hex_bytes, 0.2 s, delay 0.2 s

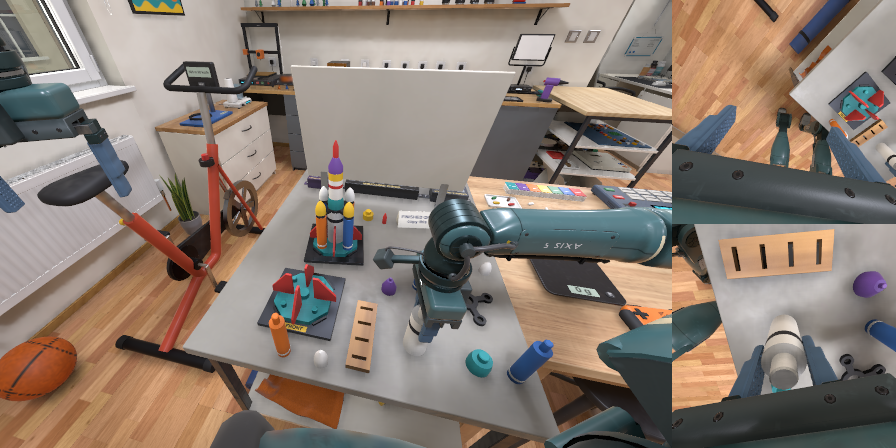R 153 412 248, 0 100 0, 7 0 100, 43. L -345 171 284, 0 100 0, 95 0 30, 110. Base. Camera 495, 0 62 79, 100 0 0

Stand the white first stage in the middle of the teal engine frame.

9A08A564C7FB7E87B0B28800800800800800800000800800800
